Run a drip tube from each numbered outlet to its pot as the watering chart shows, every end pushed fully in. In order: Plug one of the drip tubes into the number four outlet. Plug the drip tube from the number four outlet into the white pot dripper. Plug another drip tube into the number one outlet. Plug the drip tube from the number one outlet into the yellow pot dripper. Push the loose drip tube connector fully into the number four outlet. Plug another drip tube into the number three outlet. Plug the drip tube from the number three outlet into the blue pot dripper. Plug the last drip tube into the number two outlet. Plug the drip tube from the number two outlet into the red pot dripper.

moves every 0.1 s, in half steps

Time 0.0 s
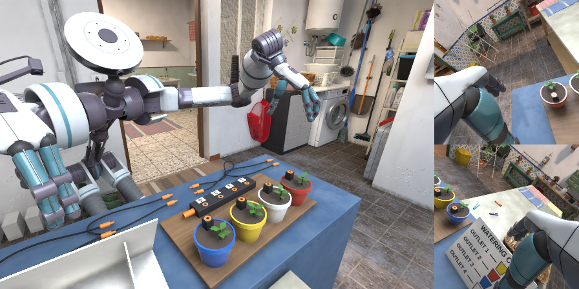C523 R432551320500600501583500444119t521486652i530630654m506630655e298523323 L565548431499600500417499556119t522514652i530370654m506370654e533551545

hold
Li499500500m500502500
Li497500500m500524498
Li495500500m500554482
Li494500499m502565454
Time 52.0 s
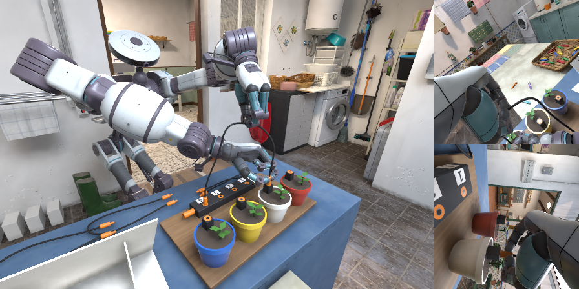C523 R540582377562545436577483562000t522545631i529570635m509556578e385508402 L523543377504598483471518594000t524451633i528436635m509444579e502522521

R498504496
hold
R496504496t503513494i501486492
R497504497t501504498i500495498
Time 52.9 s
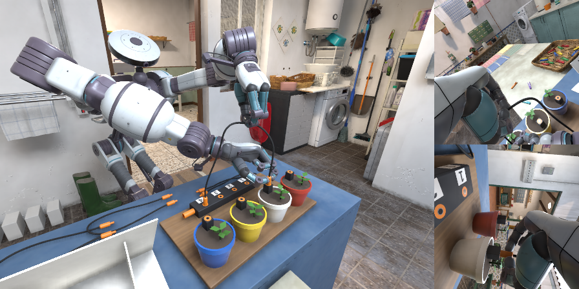C523 R540582377562545436577484562001t522543632i528572635m509556578e386508402 L522543377504598483471518594000t524451633i528436635m509444579e502522521

Rt501492501i499507499m500499505
R496500502t502493501i499508499m500499507
R485488516t502497501i498506500m500500507
R470476532i499501501m500500508
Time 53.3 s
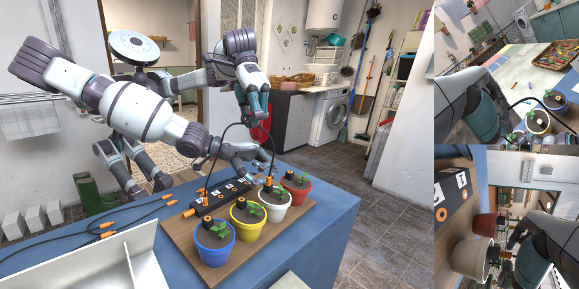C523 R538581379562545436577483562011t524536633i527580635m509555586e384507402 L523543376504598483471518594000t524451633i528436635m509444579e502522521

R451462552m500500507e464434521
R435458568t500497500i499502500m500500505e454424525 Li504518487
R423460579t500495500i499504500e449418531 L500500500t502488492i502510492m500501504
R419464580499500501500m500500501e444422533 L501500499t501502498i500495499m500502509
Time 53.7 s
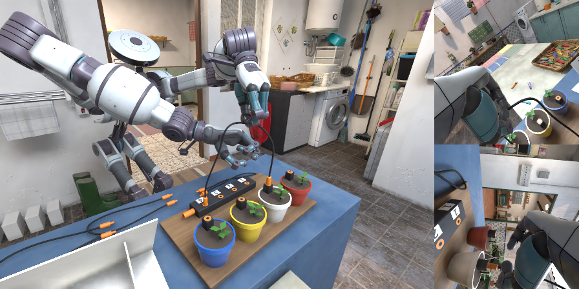C523 R525573393562545436576483562015t524533633i526583635m509555592e376493406 L522543377504598483471518594000t524451632i528436634m509445581e502522521

R416470580500496503500i500502500 Lt500511501i498485501m500499510
R412470576500490506500 Lt500513502i497484502m500500508
R406466568500474511500 Lt500511501i497488501m500500506
R404462555499462516500 L499496501t500504500i499497500
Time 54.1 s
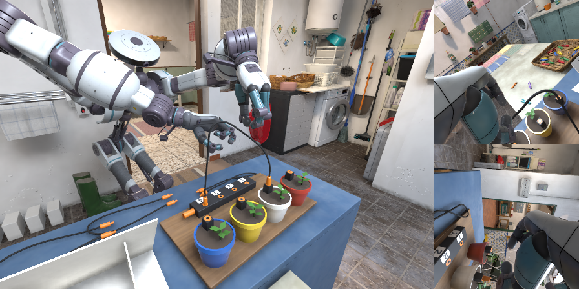C523 R507567408567547443569486571017t524532633i526584635m509555592e359484410 L523543377504598482471518594011t524464633i526419635m509446592e502522521

R408464537498458517500 L499482504
R419470525498458517500 L497468509t500499500i500502500
R420468518495460517500e380626455 L501472534
R411464515495458517500e391632463 L505490571
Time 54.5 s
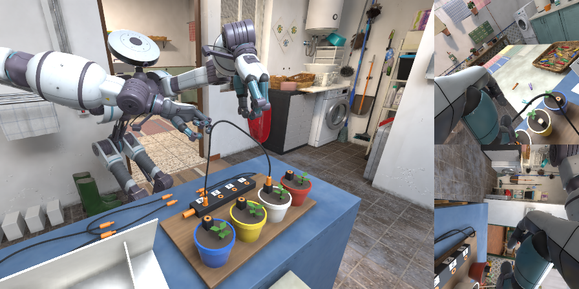C523 R490560414576553462548496588017t524532633i526584635m509555592e332501403 L522538381505598483471518594010t524463633i526421635m509446593e503519524

R414462512495464514500e412606480 L510516600497498500500
R434468512497474511500 L512540610
R459482508499486507500 L510562609497496500500e573528624
L510572603497496500500e563532617
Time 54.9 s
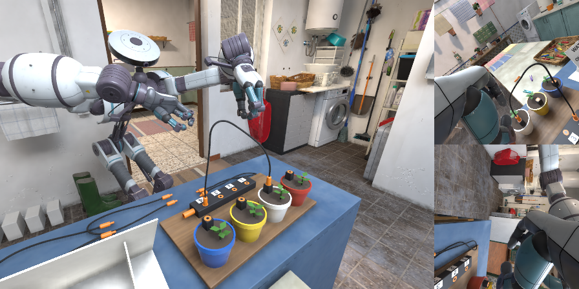C523 R478555417578557473533500594017t524532633i526584635m509555592e318516401 L524546402507598480469522593010t524463633i526421635m509446593e519522547

L508576599497496500500e553532613
L508578596496496502500e547538610
L510584595496496499500
R500496500 L508586587496496499500
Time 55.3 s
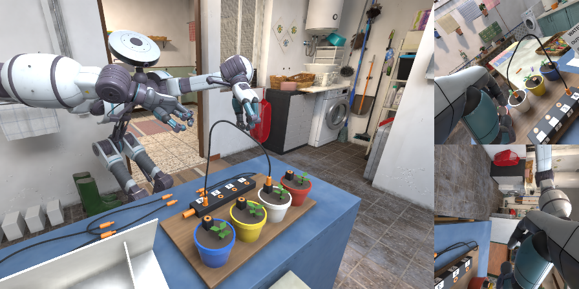C523 R478555417578557473533500594017t524532633i526584635m509555592e318517401 L526559418509597476467525591010t524463633i526421635m509446593e528529569

L505598576496496499500
L505608565496496499500e519558573
L503614549496496499500e514562560
L502616535e510564545
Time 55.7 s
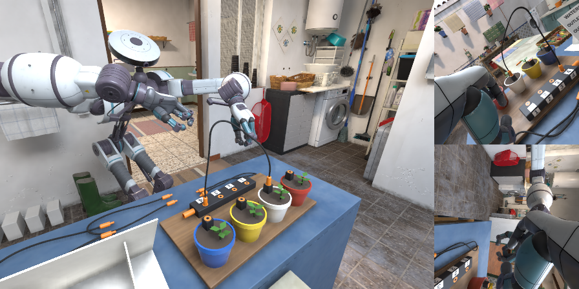C523 R478555417577557473533500594017t524532633i526584635m509555592e318516401 L527582433511595472464530589010t524463633i526421635m509446593e533541584

L502620524497498500500e505570524
L500614511e502564513
L500602506e500558506
L500576500e499546499
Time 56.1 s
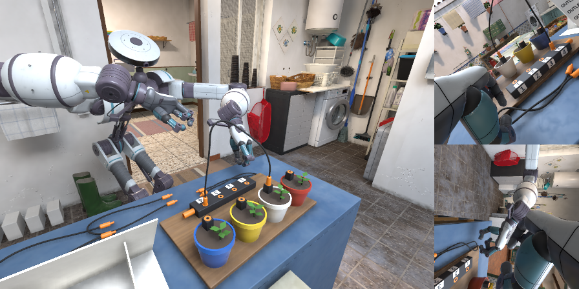C523 R478555417577557473533500594017t524532633i526584635m509555592e318516401 L527604435511595472464531588009t524463633i526421635m509446593e533555588

L501544499e499528499
L500520500e498512496
L499506501e500502500
hold
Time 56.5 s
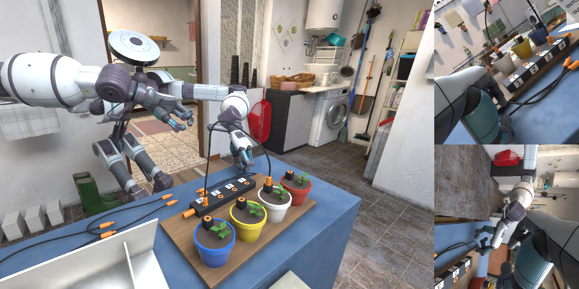C523 R478555417577557473533500594017t524532633i526584635m509555592e318516401 L527608435511595471464531588009t524463633i526421635m509446593e533558588

hold
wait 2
L500502500
L499506501
L499510501
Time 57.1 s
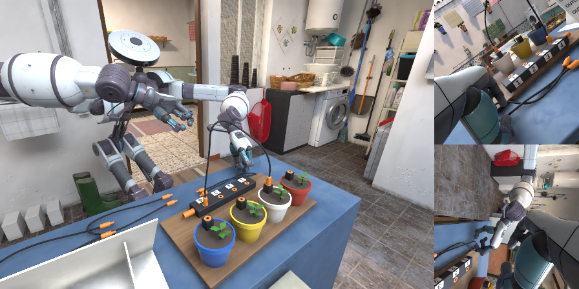C523 R478555417577557473533500594017t524532633i526584635m509555592e318516401 L527608435511595472464531588009t524463633i526421635m509446593e533558588

L500512503
L501512501
L500512500
L500512500
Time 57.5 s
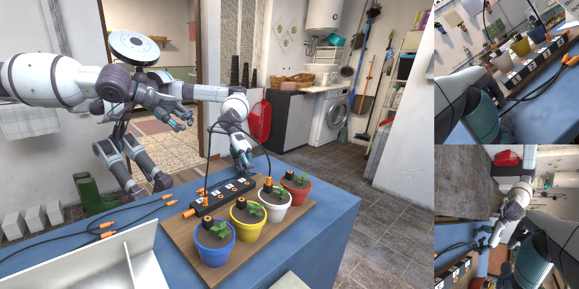C523 R478555417577557473533500594017t524532633i526584635m509555592e318516401 L527611435511595472464531588009t524463633i526421635m509446593e533560588

L500512500
L500512500
L500512500
L500500500
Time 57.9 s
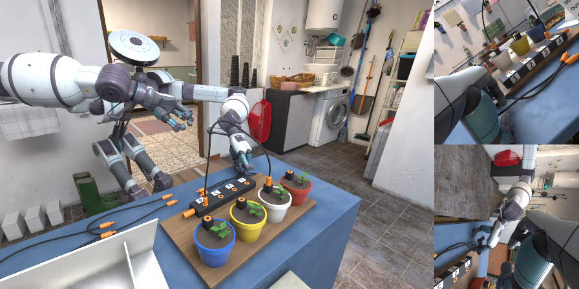C523 R478555417577557473533500594017t524532633i526584635m509555592e318516401 L527612436511595472464530588009t524462633i526421635m509446593e533561588

hold
hold
hold
hold
hold
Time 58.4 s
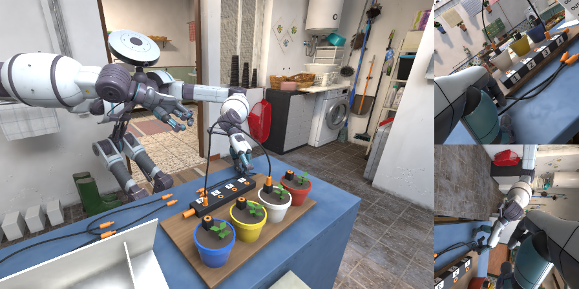C523 R478555417577557473533500594017t524532633i526584635m509555592e318516401 L527612436511595472464530588009t524463633i526421635m509446593e533561588

Lt500499500i500503500
Lt500497500i500505500
Li500505500
Lt500496500i500505500
Li501505500
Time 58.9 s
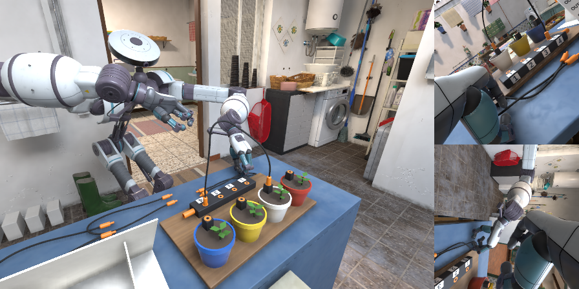C523 R478555417577557473533500594017t524532633i526584635m509555592e318516401 L527612436511595472464531588004t524460633i527426636m509446593e533561588

Lt500497500i501505500
Lt500497500i501505500
Lt500496500i500505500
Lt500496500i500505500
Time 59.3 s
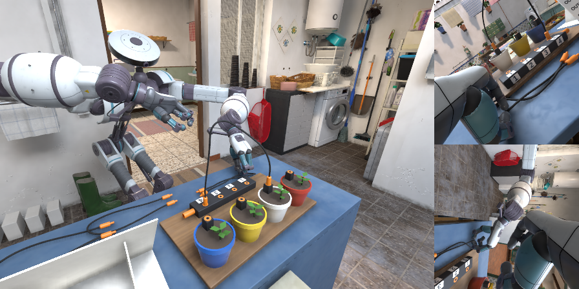C523 R478555417577557473533500594017t524532633i526584635m509555592e318516401 L527612436511595472464531588000t524456633i528432636m509446593e533561588

Lt500496500i500505499
Lt500496500i501504499
Lt500495500
Lt500495499
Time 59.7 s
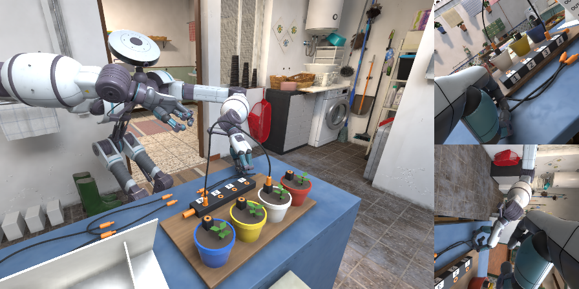C523 R478555417577557473533500594017t524532633i526584635m509555592e318516401 L527612436511595472464531588000t524453634i528435636m509446593e533561588

Lt501496498i501504497
Lt502488493i502512492m500500497
Lt503481488i504519486m500501496
Lt503478486i504522484m500500496
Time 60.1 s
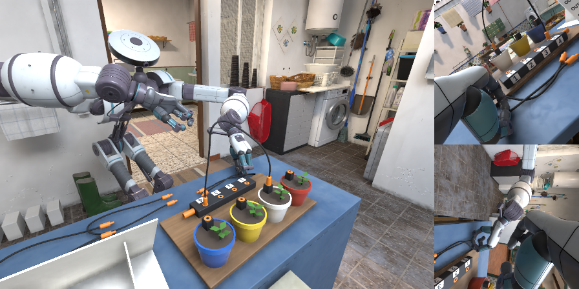C523 R478555417577557473533500594017t524532633i526584635m509555592e318516401 L527612436511595472464531588000t524452634i529436636m509446590e533561588

Lm500500496
Lm500500496
Lt504477486m500500496
Lt504477485m500500496
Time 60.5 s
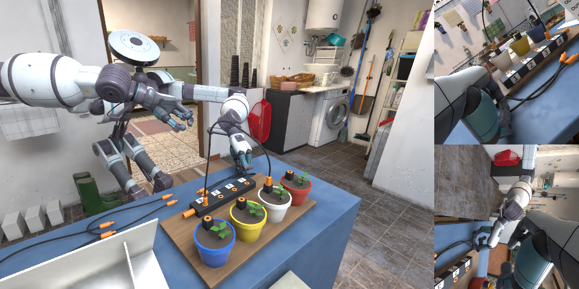C523 R478555417577557473533500594017t524532633i526584635m509555592e318516401 L527612436511595472464531588000t524452634i528436636m509446585e533561588

Lm500500496
Lm500500496
L500498500m500499497
L500492500m500499498
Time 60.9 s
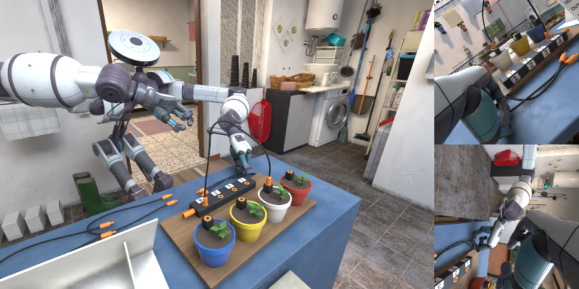C523 R478555417577557473533500594017t524532633i526584635m509555592e318516401 L527612436511595472464531588000t524452634i528436636m509446581e533561588

L500486500m500499498
L499474501500498500500m500499499
L497464500
L499448499e501468499
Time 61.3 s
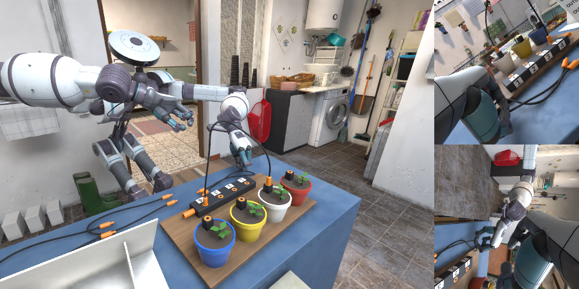C523 R478555417577557473533500594017t524532633i526584635m509555592e318516401 L527608436512595472463531588000t524452634i528436636m509444579e533559588

R500500503 L500440500501498499500e501458496
R505508515499500499500 L500424500503498500500e501450496
R511518532498500496500 L499414499503496500500e500448492
R520532557498502493500 L499398499503494503500e498440490
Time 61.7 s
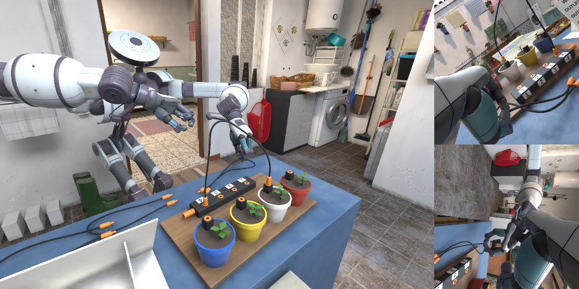C523 R479556420578556472533500594017t524532633i526584635m509555592e319515401 L527593435512595473462530587000t524452634i528436636m509444579e533550587

R525540576497502489500 L499388499503494503500e495432487
R525546587495502487500 L499376499504494501500e492424485
R526544586495502487500 L499368499504492501500e490422479
R520538572495500490500 L496362496506490503500e488420475
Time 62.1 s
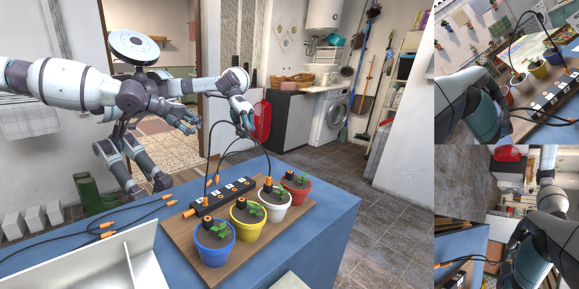C523 R485564435581550469535500594017t524532633i526584635m509555592e327505402 L527569435512596476457527586000t524452634i528436636m509444579e532536584

R514528552497500494500 L494362495506490503500e482418472
R506514525 L488364489506490503500e478418462
R502504510 L481372485506490503500e475422460
L477384481506490503500e472428451
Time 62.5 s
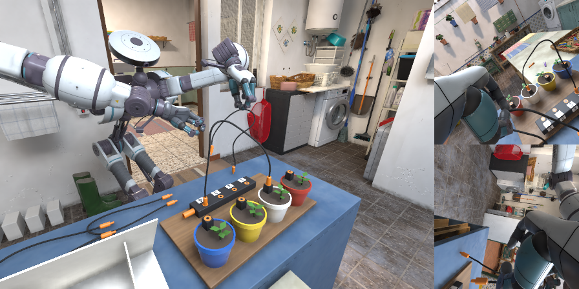C523 R487568442582547468536500593017t524532633i526584635m509555592e334496405 L525542434511597480451523584000t524452634i528436636m509444579e528520578

L475394479506490503500e469430454
L477408481504490501500
L478416482504492501500
L478432482503494500500
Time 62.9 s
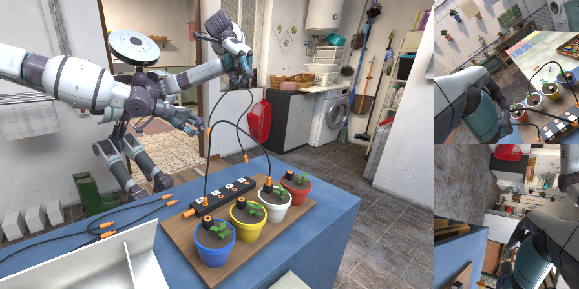C523 R487568442582547469535500594017t524532633i526584635m509555592e334497405 L520523430511598484445519581000t524452634i528436636m509444579e522508569

L478442482503496500500
L478458482503496500500
L480468484501496501500e480472478
L483482486
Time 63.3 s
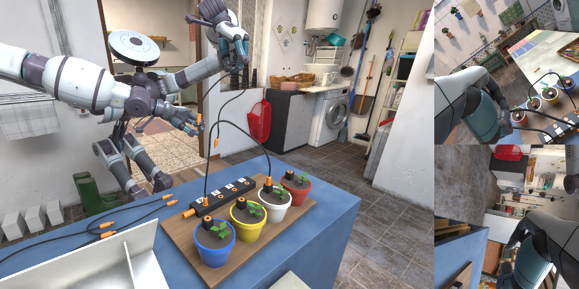C523 R487568442582547469535500594017t524532633i526584635m509555592e334497405 L515514427511598486443517580000t524452634i528436636m509444579e517502563

L487488490
L493494493
hold
hold
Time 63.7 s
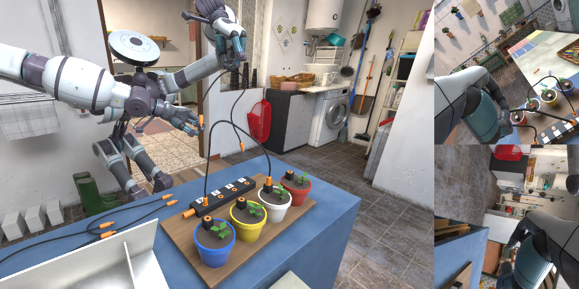C523 R487568442582547469535500594017t524532633i526584635m509555592e334497405 L514512425511598486442517580000t524452634i528436636m509444579e516500561

hold
hold
hold
hold
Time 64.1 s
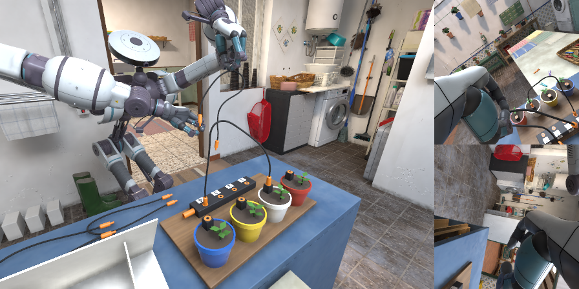C523 R487568442582547469535500594017t524532633i526584635m509555592e334497404 L514512425511598486442517580000t524452634i528436636m509444579e516500561

hold
hold
hold
hold
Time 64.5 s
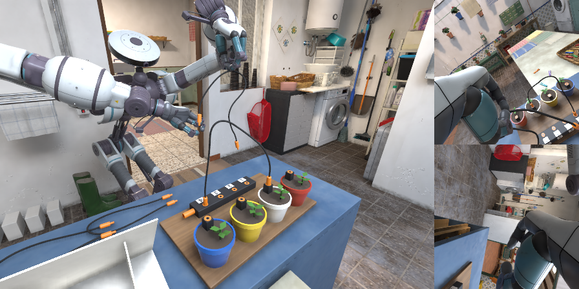C523 R487568442582547469535500594017t524532633i526584635m509555592e334497404 L514512425511598486442517580000t524452634i528436636m509444579e516500561

hold
hold
hold
hold
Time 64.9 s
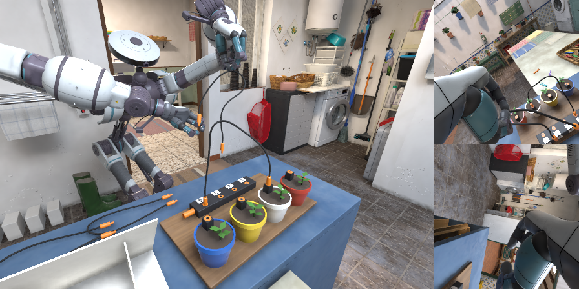C523 R487568442582547469535500594017t524532633i526584635m509555592e334497404 L514512425511598486442517580000t524452634i528436636m509444579e516500561

hold
hold
hold
hold
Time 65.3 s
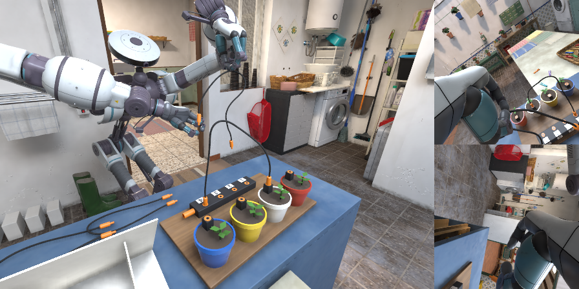C523 R487568442582547469535500594017t524532633i526584635m509555592e334497404 L514512425511598486442517580000t524452634i528436636m509444579e516500561

hold
hold
hold
hold
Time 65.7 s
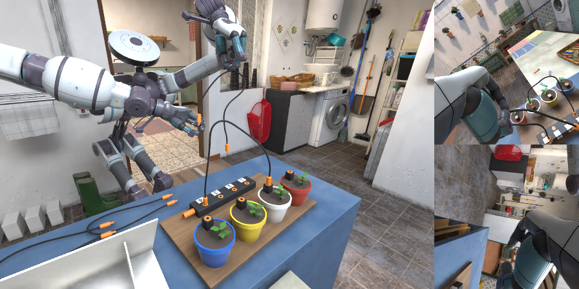C523 R487568442582547469535500594017t524532633i526584635m509555592e334497404 L514512425511598486442517580000t524452634i528436636m509444579e516500561

hold
hold
hold
hold
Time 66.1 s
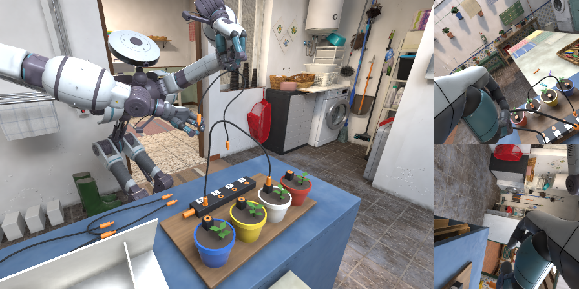C523 R487568442582547469535500594017t524532633i526584635m509555592e334497404 L514512425511598486442517580000t524452634i528436636m509444579e516500561

hold
hold
hold
hold
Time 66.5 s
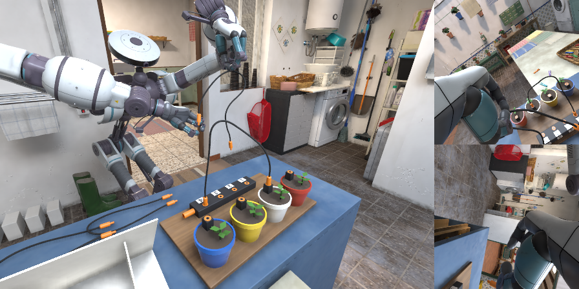C523 R487568442582547469535500594017t524532633i526584635m509555592e334497404 L514512425511598486442517580000t524452634i528436636m509444579e516500561

hold
hold
hold
hold
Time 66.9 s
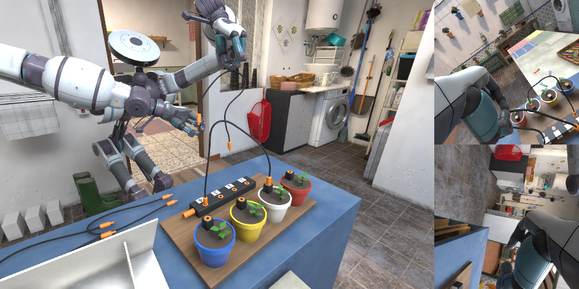C523 R487568442582547469535500594017t524532633i526584635m509555592e334497404 L514512425511598486442517580000t524452634i528436636m509444579e516500561

hold
hold
hold
hold
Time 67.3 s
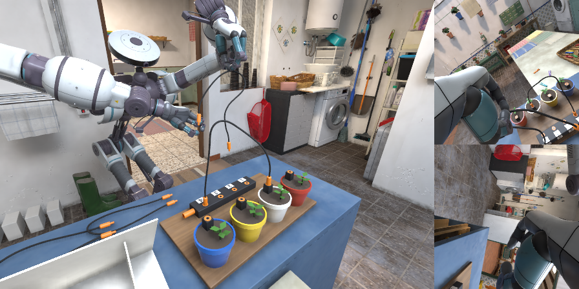C523 R487568442582547469535500594017t524532633i526584635m509555592e334497404 L514512425511598486442517580000t524452634i528436636m509444579e516500561

hold
hold
hold
hold
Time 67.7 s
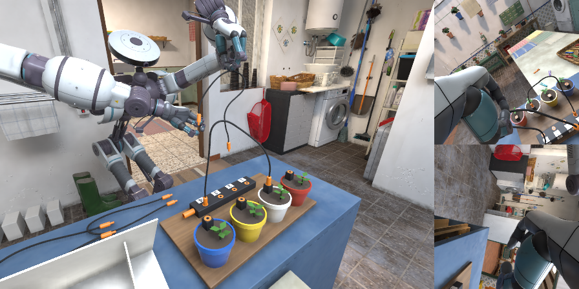C523 R487568442582547469535500594017t524532633i526584635m509555592e334497404 L514512425511598486442517580000t524452634i528436636m509444579e516500561

R514498488501502499500
R529494472503502497500
R545486455503506494500
R555482442505508491500
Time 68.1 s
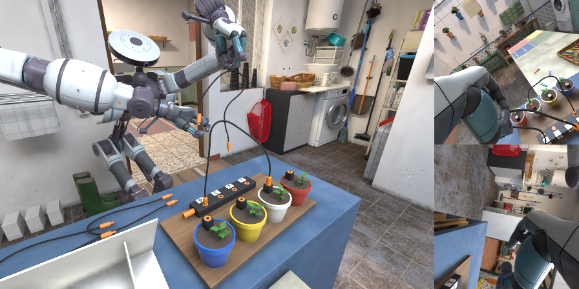C523 R493566436583546467538498592017t524532633i526584635m509555592e336501402 L514512425511598486442517580000t524452634i528436636m509444579e516500561

R563486442505508491500
R564498444504506493500
R556506462501504496500
R542512476
